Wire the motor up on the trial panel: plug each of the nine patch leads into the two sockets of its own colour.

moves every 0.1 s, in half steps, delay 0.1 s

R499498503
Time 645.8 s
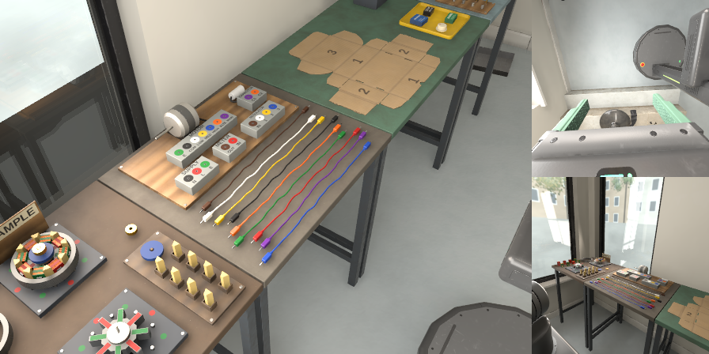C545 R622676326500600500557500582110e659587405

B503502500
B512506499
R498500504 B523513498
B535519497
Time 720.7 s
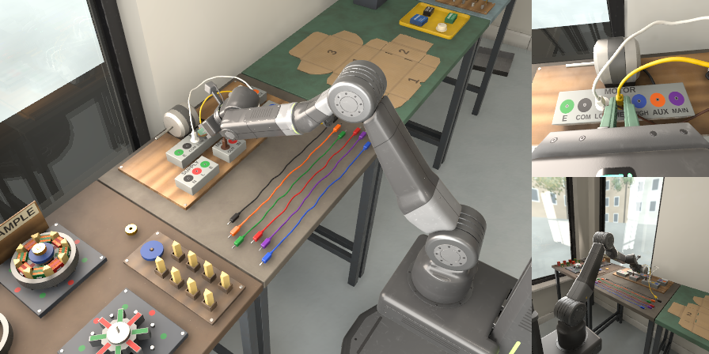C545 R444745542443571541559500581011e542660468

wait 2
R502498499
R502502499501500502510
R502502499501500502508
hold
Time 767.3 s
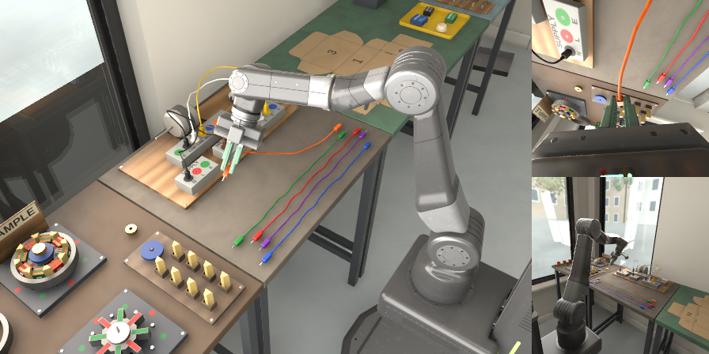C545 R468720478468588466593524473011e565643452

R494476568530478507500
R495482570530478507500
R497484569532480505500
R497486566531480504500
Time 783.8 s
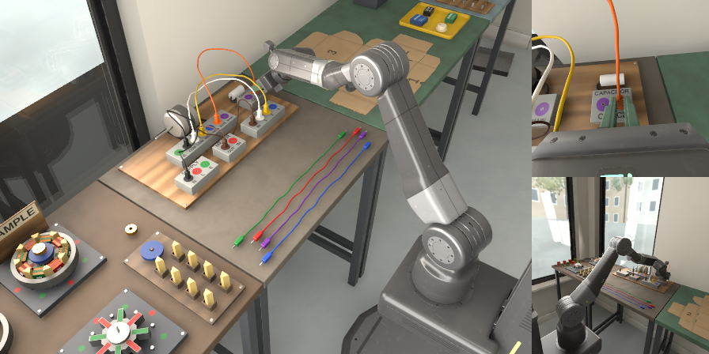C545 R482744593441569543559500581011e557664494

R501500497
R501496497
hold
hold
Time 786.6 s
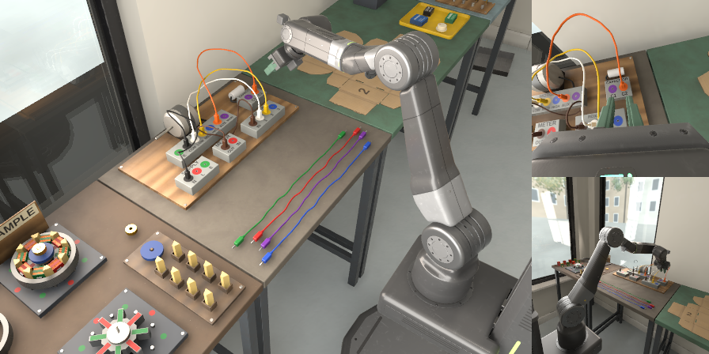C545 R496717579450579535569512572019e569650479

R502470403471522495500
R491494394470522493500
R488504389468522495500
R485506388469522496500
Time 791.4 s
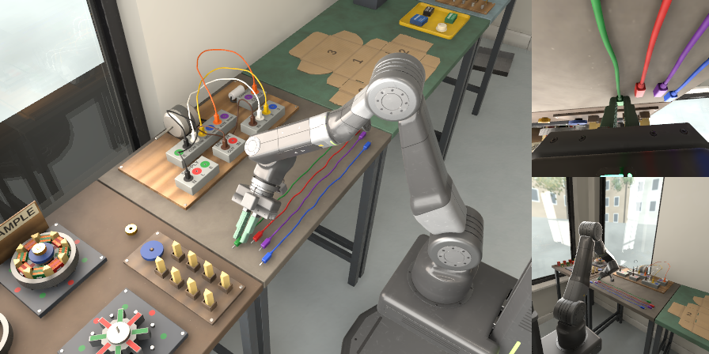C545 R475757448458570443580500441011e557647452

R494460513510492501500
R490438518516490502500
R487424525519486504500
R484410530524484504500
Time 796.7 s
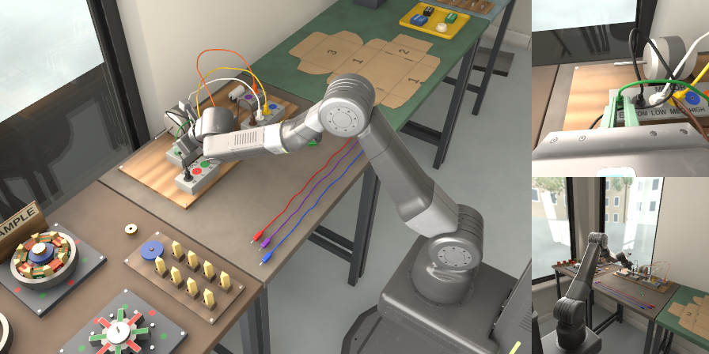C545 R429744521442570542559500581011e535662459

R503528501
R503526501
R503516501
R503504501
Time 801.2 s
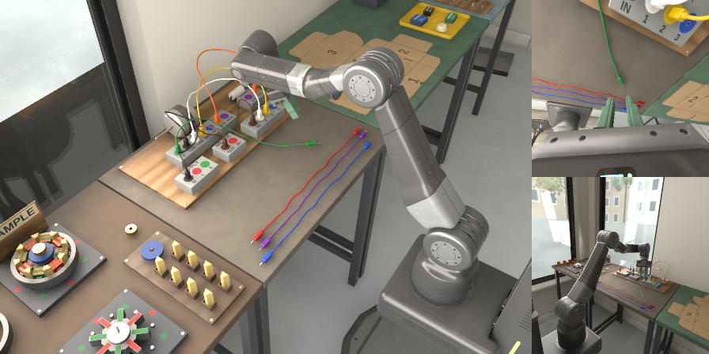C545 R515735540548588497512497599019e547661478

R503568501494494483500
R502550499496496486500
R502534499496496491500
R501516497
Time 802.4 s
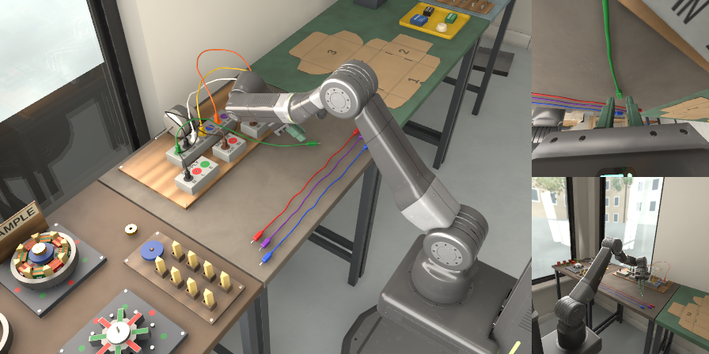C545 R520752540567574502498500600019e539668481

R528520496501492490500
R525522498501496494500
R520520501
R512512500
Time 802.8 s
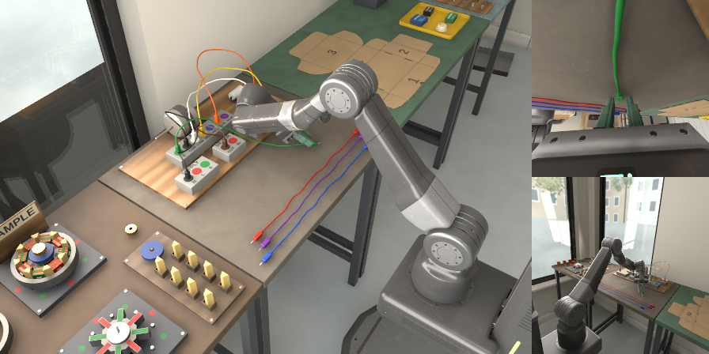C545 R526757539571570505493499600019e539668481

hold
hold
R500498500500500500481
hold
R502498499
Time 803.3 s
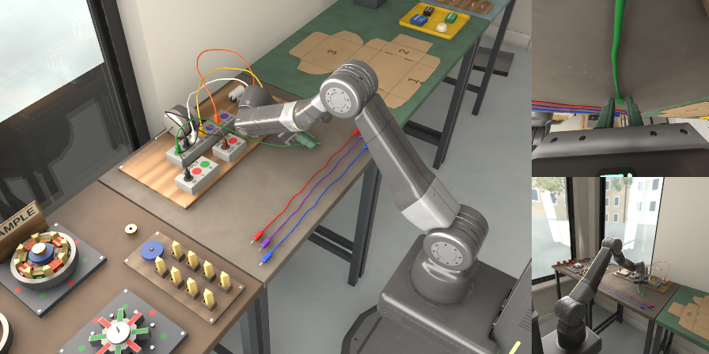C545 R526757540571570505493499600019e539668481

hold
hold
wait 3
R495482496500502504500
R490462495502504511500
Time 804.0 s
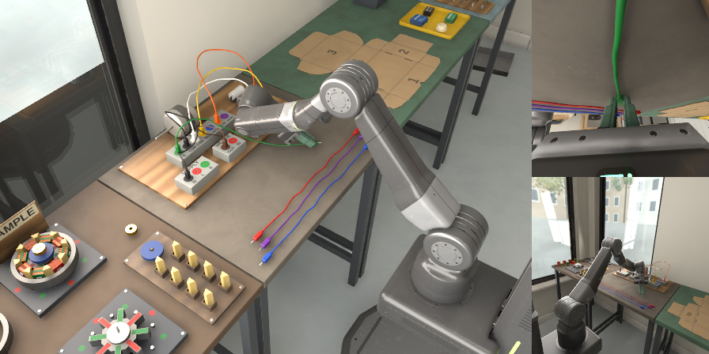C545 R526757539571571505493499600011e540667480

R481438493504504514500
R477422491506506517500
R472410490506508520500
R471402488505508523500
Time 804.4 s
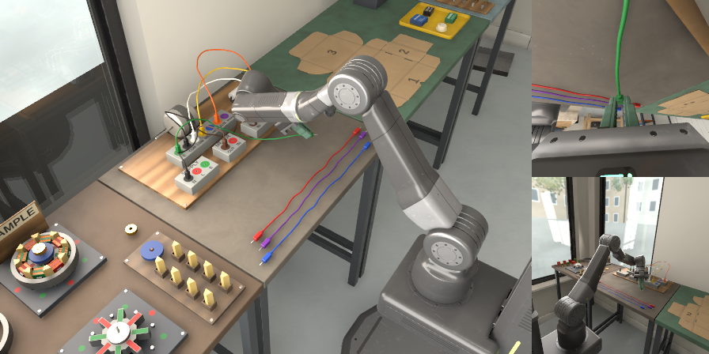C545 R521743538562578505498495600011e546660475

R464404485507508526500
R458408479510510530500
R450424475509512532500
R445442471509512532500
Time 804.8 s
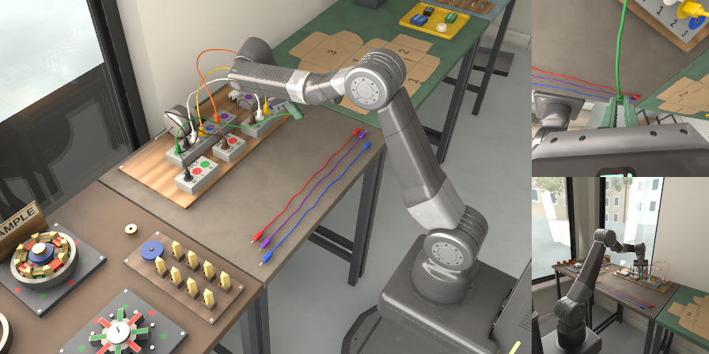C545 R513723534546589506506490599011e553653469

R443462468509512532500
R442474466508512535500
R441480464508512535500
R441482464510512534500
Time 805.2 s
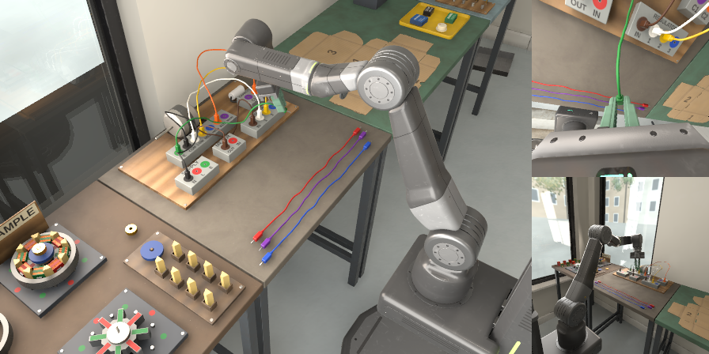C545 R500716528523597509518486597011e558649463

R442484461510512534500
R443486463510512534500
R443484463509512537500
R443486463508512535500
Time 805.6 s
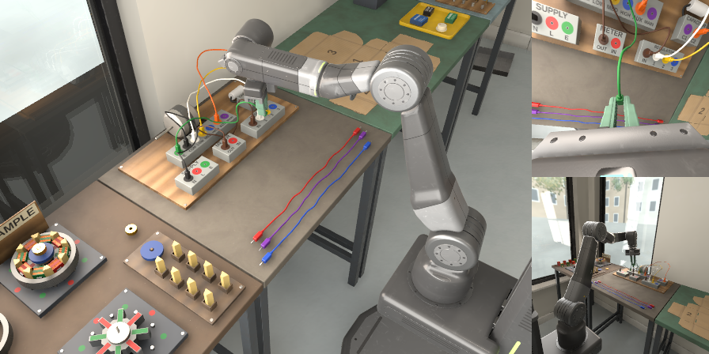C545 R487713520500599516531485594011e563645456

R444484462510512534500
R443486463510512534500
R444486462510512534500
R446486464510512534500
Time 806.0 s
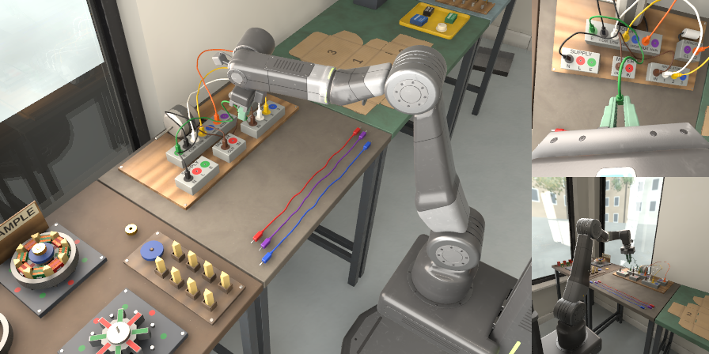C545 R475710512477594524543488590011e567642450

R444488462511512536500
R446494464511512536500
R448518472510510534500
R453548483508510531500
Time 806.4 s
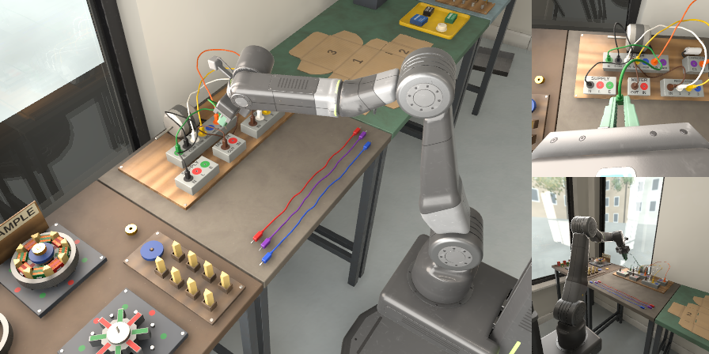C545 R462708504457584534553493584011e569641446

R465572494505508523500
R478582502504504517500
R485584510503502512500
R487582513504504509500
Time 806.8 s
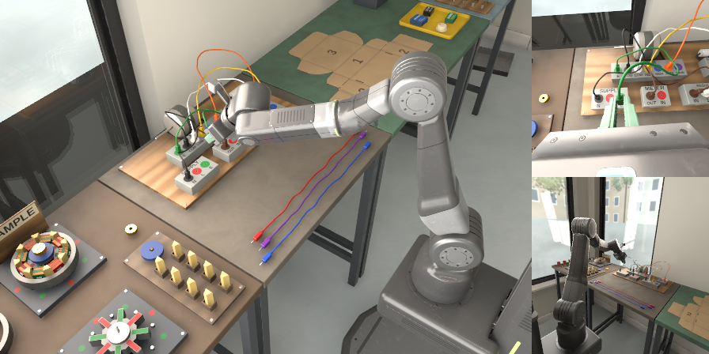C545 R455724503447575539558498581011e562644447

R484572515503504508500
R480558517502502506500
R480538517500500504500
R483518514
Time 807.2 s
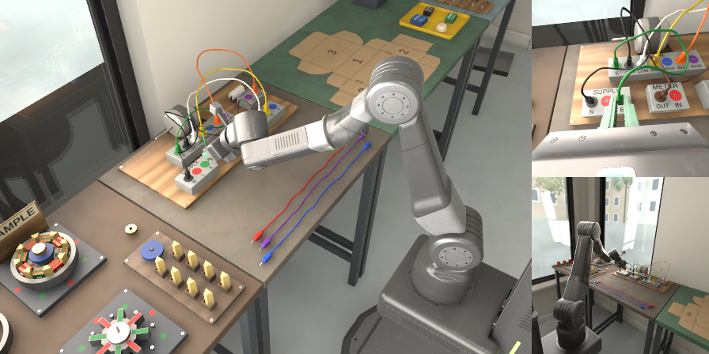C545 R451739507444572542560500580011e553648451

R491504508
hold
R503498501
hold
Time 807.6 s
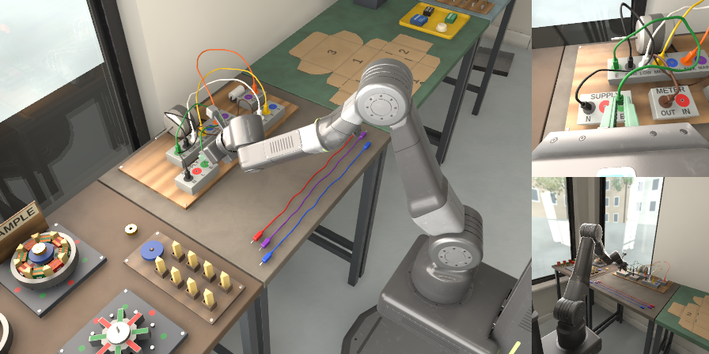C545 R449740508443571542560500580011e552649452

hold
R503500501
R503504501503500501500
R503512501
R502518499
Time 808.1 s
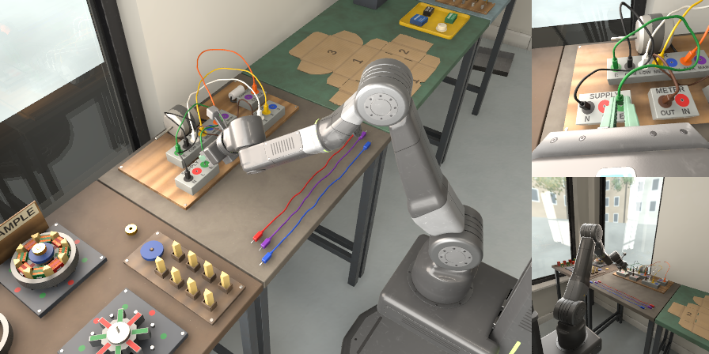C545 R449742508443571542560500580011e551650452

R503514498
R503510501
hold
hold
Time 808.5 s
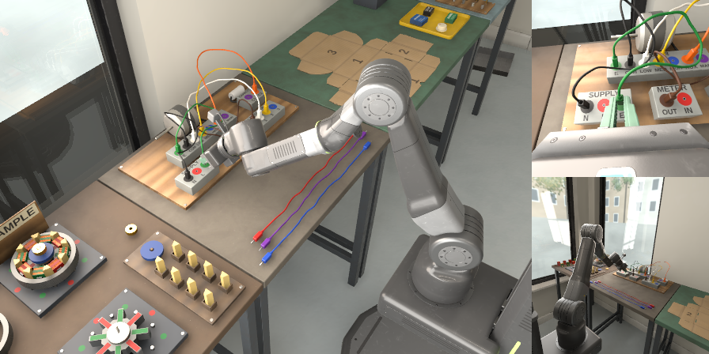C545 R449743508443570543559500580011e551650453

R503518501499500498500
R503528501
R503530501
R503536501
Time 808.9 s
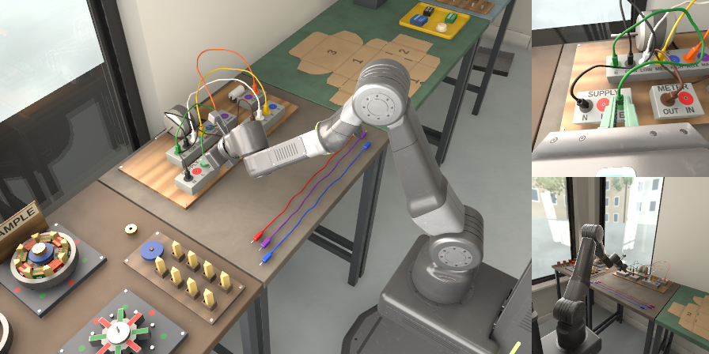C545 R449744508442569543559500581011e550651454

R501536502
R503526501
R503516501
R503504501
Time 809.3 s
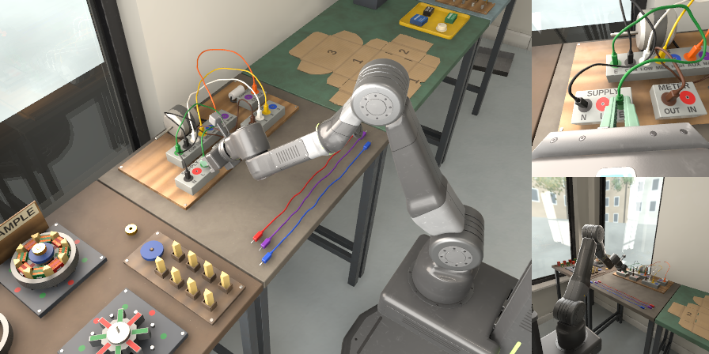C545 R449745508442569543559500581011e550651454

R503500501
R502498499
R502496499
hold
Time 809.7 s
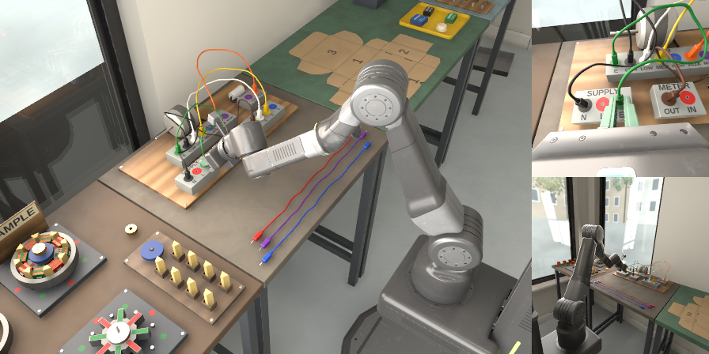C545 R449745508443571542559500580011e550651453

hold
R503500501
R503504501500500500510
R503504501500500500508
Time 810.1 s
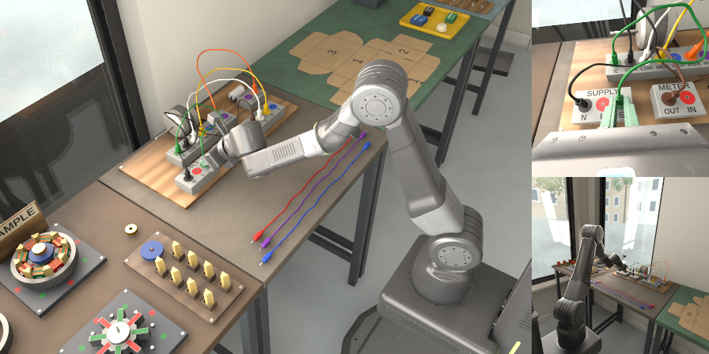C545 R449745508443571542559500580011e550651453

hold
hold
hold
hold
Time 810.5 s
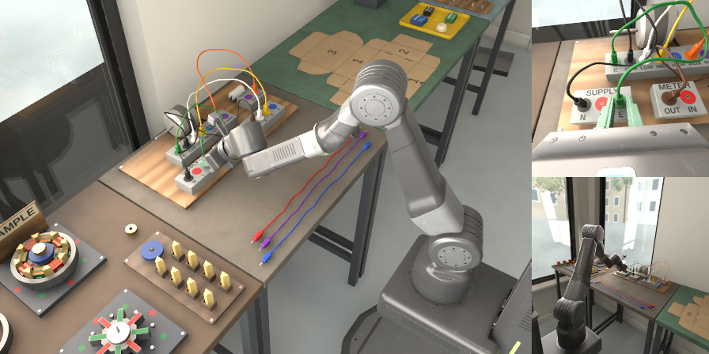C545 R449746508443571542559500580019e549651453

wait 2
R513484491
R526468481
R538446473497502499500
R541432471492506498500
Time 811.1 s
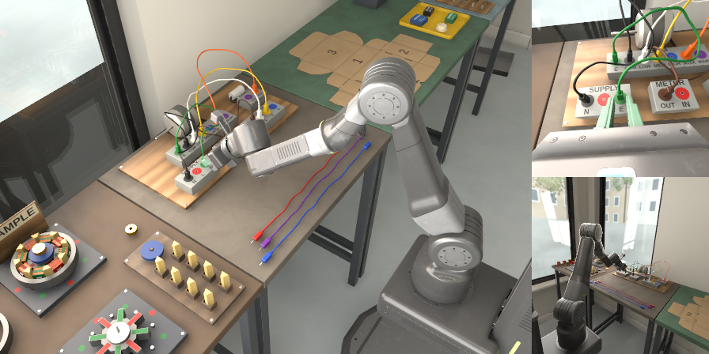C545 R453740505443571542560500580019e556647450

R543416470487510499500
R543408470483512496500
R543412467478516495500
R542424461473518496500
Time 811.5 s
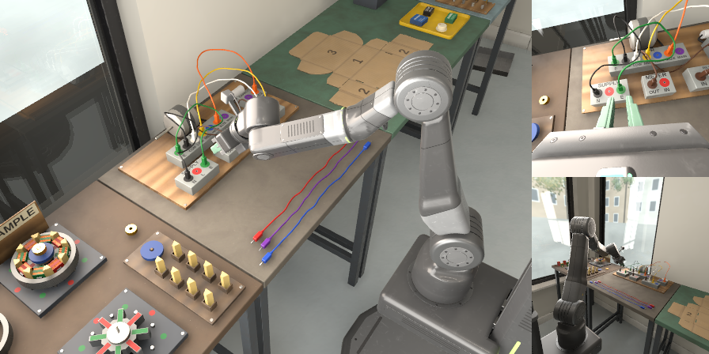C545 R462721498448577538567509574019e571640444

R537450462469522496500
R532474465468522495500
R527494468470522493500
R526502467470522493500
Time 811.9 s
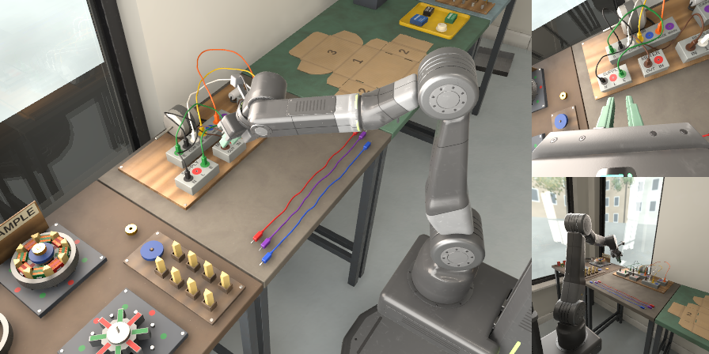C545 R469715491456586527578521559019e577638442

R526506467468522495500
R524506468469522496500
R525506469469522496500
R524506468469522496500
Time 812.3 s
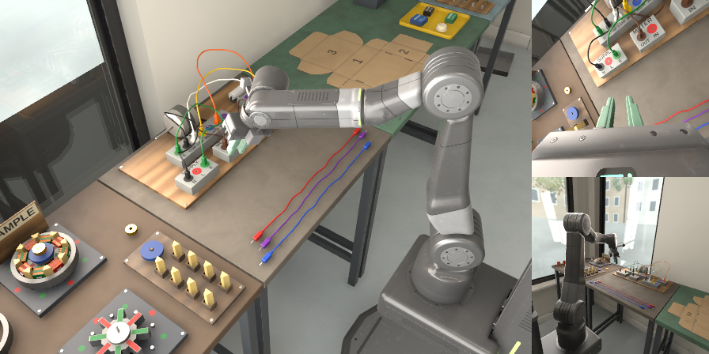C545 R474716484462592513587530539019e579638442

R524506468470522493500
R524506468470522493500
R525506469469522496500
R527506468469522496500
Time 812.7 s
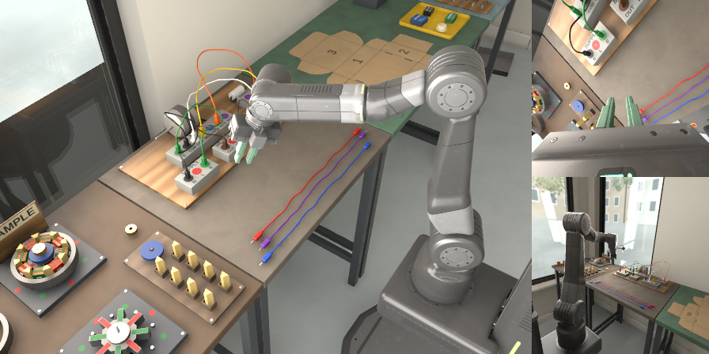C545 R479718477467594497593533517019e581638442

R526508467468522495500
R524508468468522495500
R524506468471522495500
R526506467471522495500
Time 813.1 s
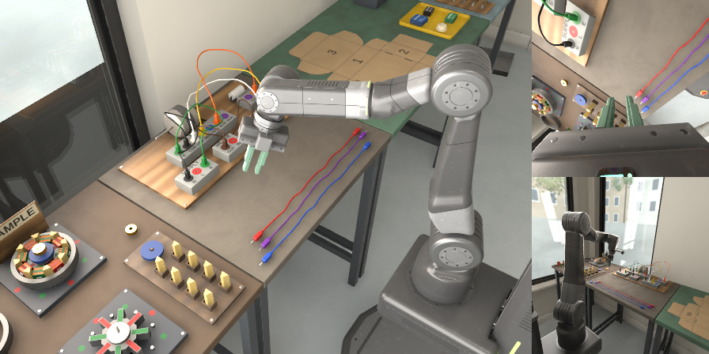C545 R484719470468593481595531494019e583637442

R526508467469522496500
R524510470469522496500
R520516473469520496500
R519526474468520495500
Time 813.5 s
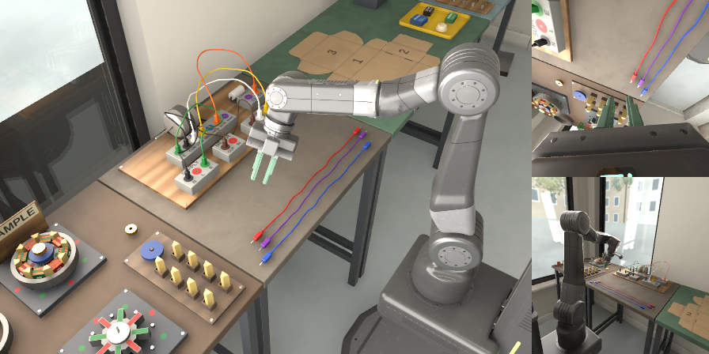C545 R489722463467588466593524472019e586637443

R516540480470522493500
R514552484471522495500
R510566489469522496500
R506576494471520495500
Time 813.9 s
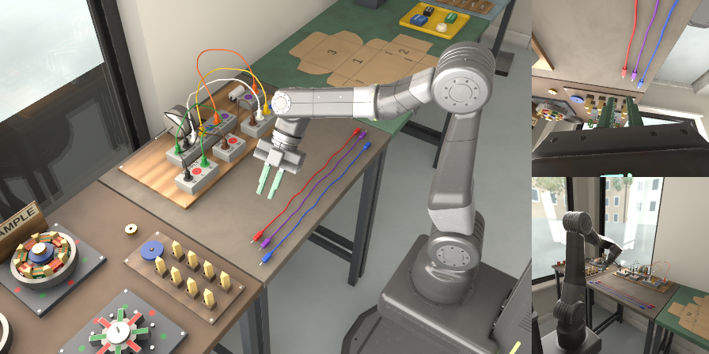C545 R492733459463580452587512453019e582638446

R502576499473518496500
R503566501479516497500
R503548501484512498500
R502530499490508499500
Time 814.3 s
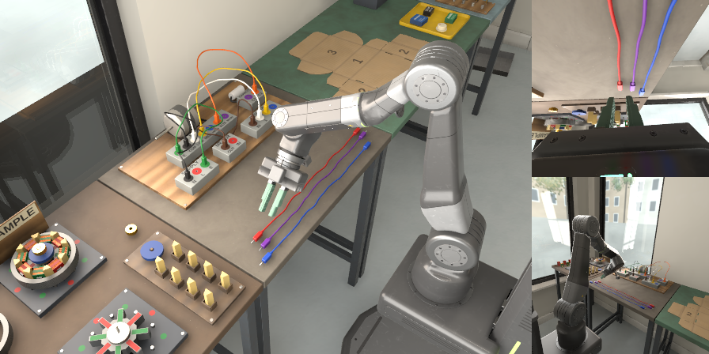C545 R492747459459572444581501442019e573641452

R500514500
hold
R503500501
hold
R501500497
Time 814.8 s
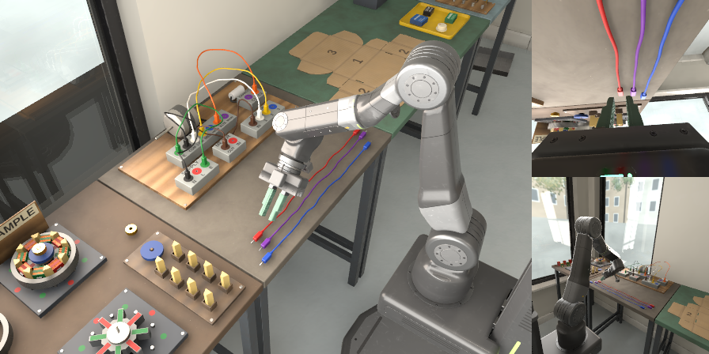C545 R492749459458571443580500440019e571641453

R490508485
R483520473
R479526468
R482526471498498501500
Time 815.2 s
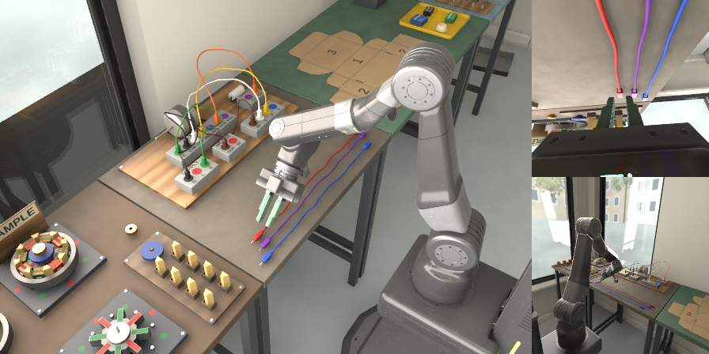C545 R489753455458571444580500441019e568642453

R485526476
R490522485500500500500
R496512491
R501502497
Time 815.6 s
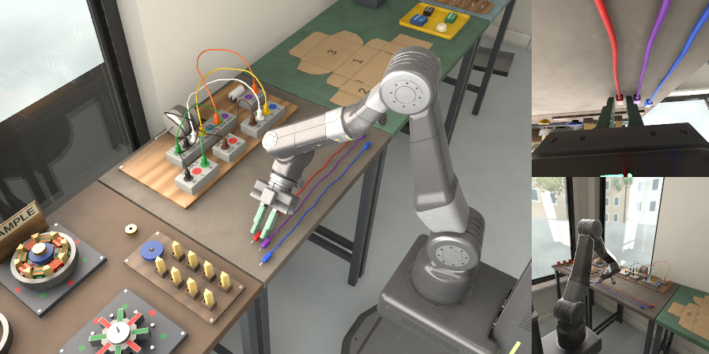C545 R486758451459571443581500441019e563644453

hold
R500498500500500500481
hold
hold
hold
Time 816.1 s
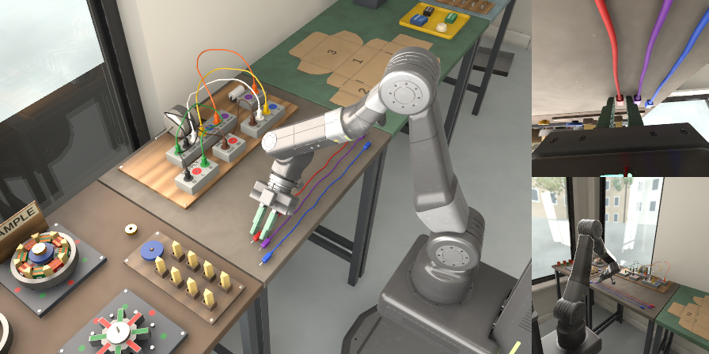C545 R486758451459571443581500441019e563644453

hold
hold
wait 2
R500480504506496501500
R495460510510494501500
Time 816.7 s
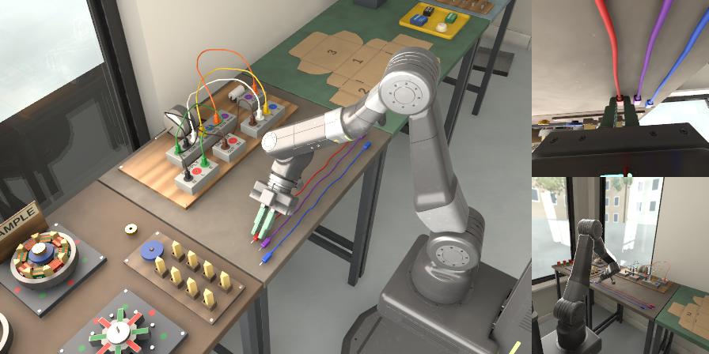C545 R486756451459572443581501442011e564644453

R490438514516490502500
R488422518519486504500
R484408520522482505500
R482402524527482504500
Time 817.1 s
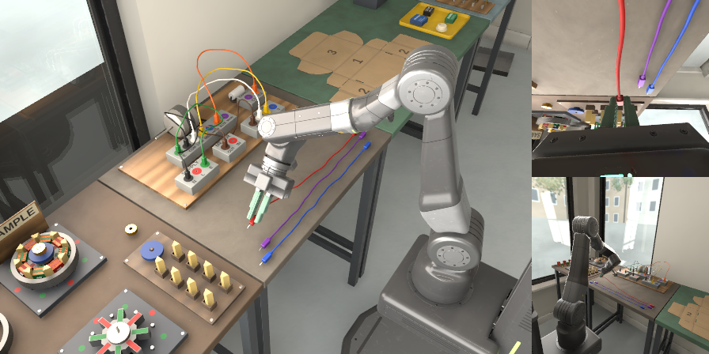C545 R483740455463578450587510451011e572640448

R480406525529480505500
R480414527529478505500
R479432530529478505500
R477448531529478505500
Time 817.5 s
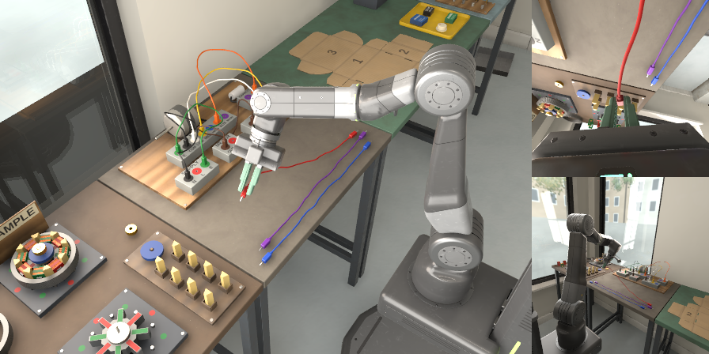C545 R478722461467586462592522469011e577639445

R476464530529480505500
R477478531529480505500
R478484533532478505500
R477486531532478505500
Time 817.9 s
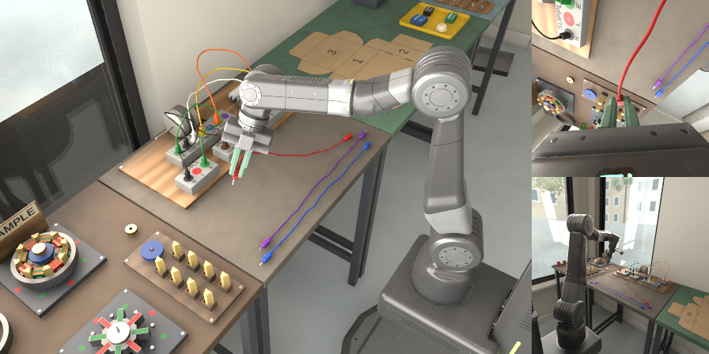C545 R473717468469592477595530490011e574639444

R479486530530478507500
R479488530529478505500
R480488532531480504500
R479488530531480504500
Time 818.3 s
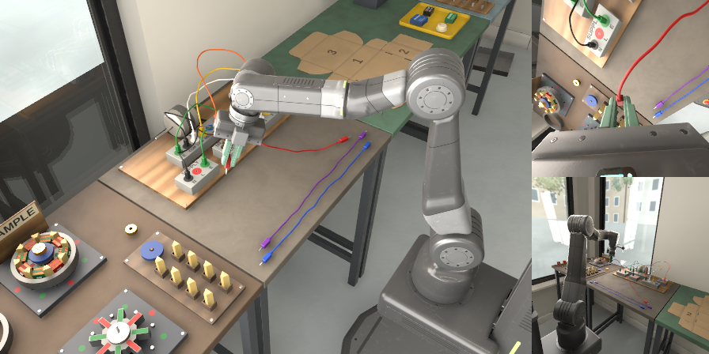C545 R468714475468595493594533512011e571640444

R479486530530478507500
R481486529530478507500
R481486529530478507500
R481488529529478505500
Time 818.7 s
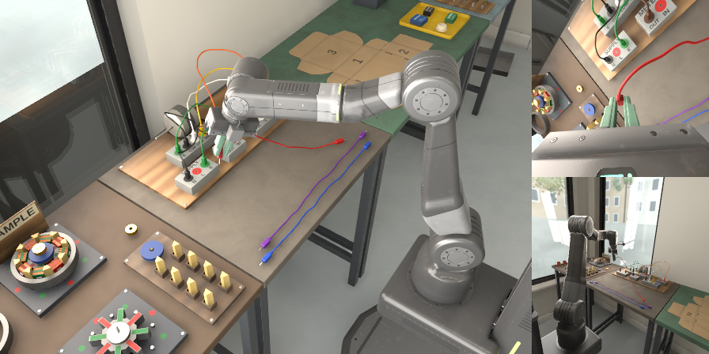C545 R463711481464593509589531534011e570641443

R481488529531480504500
R481488529532480505500
R482488528530478507500
R482490528530478507500
